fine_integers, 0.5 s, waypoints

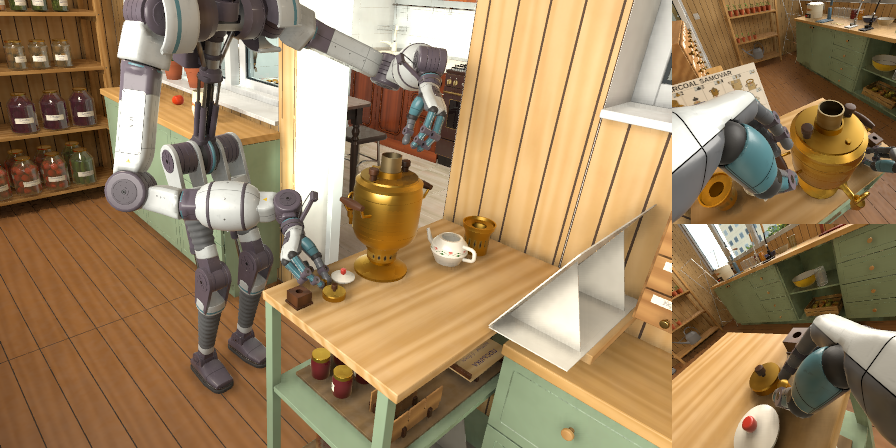R 622 -143 20, 80 15 -57, 19 -98 0, 2, tips 21 42 153, 24 74 155, 8 54 86. L 638 187 333, -15 -41 -90, -94 33 1, 31, tips 21 -32 154, 34 -84 155, 9 -84 155. Base. Camera 1365 -955 708, -59 68 -43, 74 67 5
62187,-14276,1969,-27011,-2564,-14060,170,2109,4177,15287,2387,7367,15479,847,5406,8605,63770,18660,33349,15892,-22446,3565,3095,2132,-3233,15372,3387,-8359,15469,914,-8377,15484,0,0,0

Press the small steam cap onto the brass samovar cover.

62187,-14267,3419,-27010,-2564,-14060,0,2383,5774,14794,2687,5773,14884,854,5521,7936,63791,18631,33336,15892,-22445,3566,3092,2115,-3237,15374,3374,-8317,15457,911,-8383,15481,8,-6,2
